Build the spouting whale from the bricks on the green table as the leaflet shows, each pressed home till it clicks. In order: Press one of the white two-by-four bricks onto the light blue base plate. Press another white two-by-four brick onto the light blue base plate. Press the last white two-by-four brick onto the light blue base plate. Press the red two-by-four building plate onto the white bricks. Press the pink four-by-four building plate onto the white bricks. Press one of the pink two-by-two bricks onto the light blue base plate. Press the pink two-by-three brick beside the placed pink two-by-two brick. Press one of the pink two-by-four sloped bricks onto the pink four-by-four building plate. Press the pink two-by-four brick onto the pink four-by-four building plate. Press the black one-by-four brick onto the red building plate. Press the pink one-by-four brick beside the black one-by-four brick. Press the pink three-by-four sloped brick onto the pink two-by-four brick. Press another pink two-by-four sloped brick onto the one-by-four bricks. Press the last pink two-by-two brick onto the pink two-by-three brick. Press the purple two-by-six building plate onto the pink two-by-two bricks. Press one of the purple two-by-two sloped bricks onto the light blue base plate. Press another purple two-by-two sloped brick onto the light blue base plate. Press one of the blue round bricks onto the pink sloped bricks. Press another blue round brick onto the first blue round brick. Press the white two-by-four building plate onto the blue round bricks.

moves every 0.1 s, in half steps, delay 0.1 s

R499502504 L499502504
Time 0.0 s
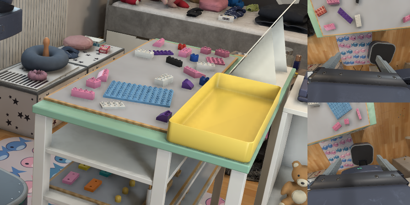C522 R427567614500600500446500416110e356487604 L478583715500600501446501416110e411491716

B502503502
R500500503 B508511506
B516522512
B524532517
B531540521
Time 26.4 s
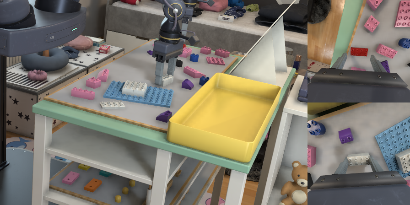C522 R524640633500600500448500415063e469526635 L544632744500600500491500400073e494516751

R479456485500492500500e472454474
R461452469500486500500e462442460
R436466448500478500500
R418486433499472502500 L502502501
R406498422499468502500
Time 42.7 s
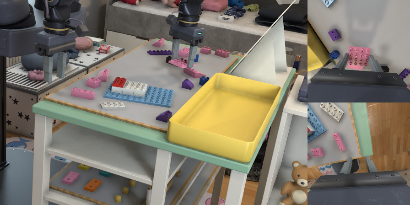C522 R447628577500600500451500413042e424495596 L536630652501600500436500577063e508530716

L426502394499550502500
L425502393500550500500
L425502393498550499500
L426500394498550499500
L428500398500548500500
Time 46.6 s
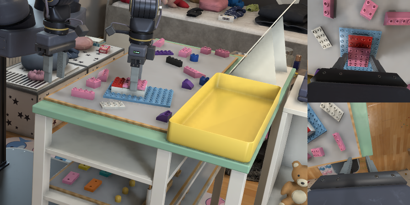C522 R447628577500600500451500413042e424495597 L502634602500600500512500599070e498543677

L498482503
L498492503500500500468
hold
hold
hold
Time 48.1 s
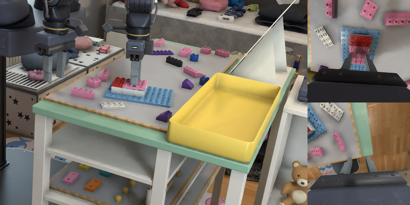C522 R446628577500600500451500413042e424495597 L501632601506600499512500599038e496539676

L498540506501500518500
L498538506501500516500
L498538506500500503500
L498538506499500492500
L498538506498500489500
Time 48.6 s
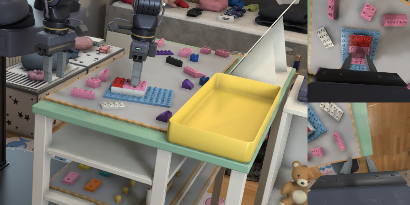C522 R446628577500600500451500413042e424495596 L501632601497600500512500599038e498543677

L498538506499500502500
L498528506501500508500
L499512504500500503500
L499504504
L499502504
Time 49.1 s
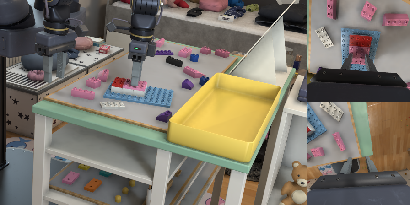C522 R447628577500600500451500413042e424495597 L501632601499600500512500599038e497542677

hold
hold
hold
L498502503
R500500507
R507500515 L499496504
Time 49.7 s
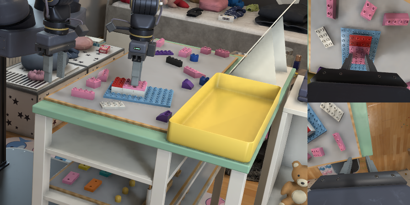C522 R447627577500600500451500413042e424495597 L501632601500600500512500599037e497541677

R517502527 L501488508500498500504
R535502550 L510486520498490499500
R551502572 L520490537498480499500
R566504593 L537496564500468500500
R573510603 L552500585500456500500
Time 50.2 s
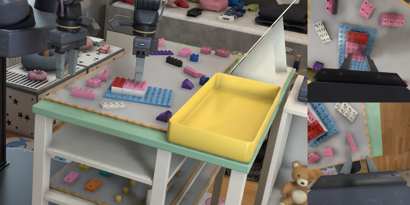C522 R455628588500600500451500413042e429495603 L504630606500600500502500600041e498538680

R571516599 L563500603500444500500e521482553
R559520585 L568502611500440500500
R542518561 L570502618500436500500
R526512539 L568502617500436500500
R511506518 L571502616500436500500
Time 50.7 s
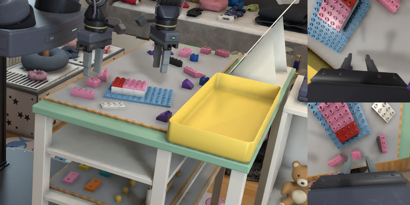C522 R470631608500600499451499413042e443499618 L521630633501600500453501588041e504531700

L572504619500436500500
L570504618502438501500
L571504616500436500500
L570506615500436500500
L571506616500436500500e502500541
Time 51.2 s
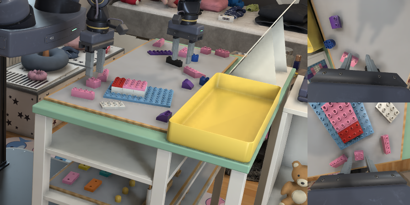C522 R470632609500600500451500413042e445500619 L539630663501600500412501548041e506526718

L572506619500436500500
L570504615500438500500
L571506616500436500500
L570506615500436500500
L570506615500438500500
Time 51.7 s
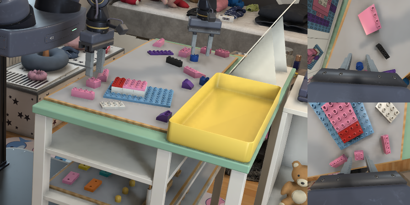C522 R470632609500600500451500413042e445500619 L558631692500600500400500492041e507528732

L571504616500438500500
L570504615500438500500
L570504615500438500500
L562504602500444500500
L554504586501454498500
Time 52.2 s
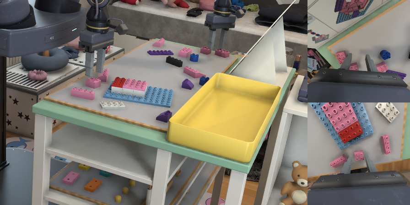C522 R470632609500600500451500413042e445500619 L575632722500600500419500441041e509537741

L538502560501468498500
L525502538500480500500
L513502517500490500500
L506502509
hold
